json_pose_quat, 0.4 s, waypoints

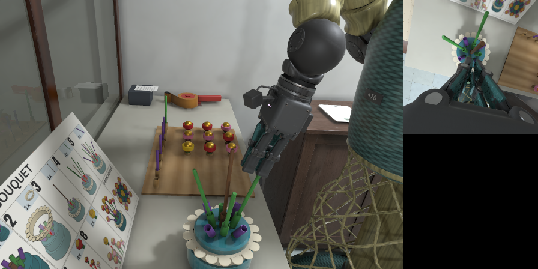R 574 178 1034, 27 -3 -96, -14 -99 -1, 7. Base. Camera 778 611 1324, -18 -87 -45, -98 17 6
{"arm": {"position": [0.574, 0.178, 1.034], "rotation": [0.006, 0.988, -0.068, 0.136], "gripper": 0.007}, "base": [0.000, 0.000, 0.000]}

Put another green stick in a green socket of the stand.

{"arm": {"position": [0.580, 0.177, 1.014], "rotation": [0.006, 0.988, -0.068, 0.137], "gripper": 0.000}}
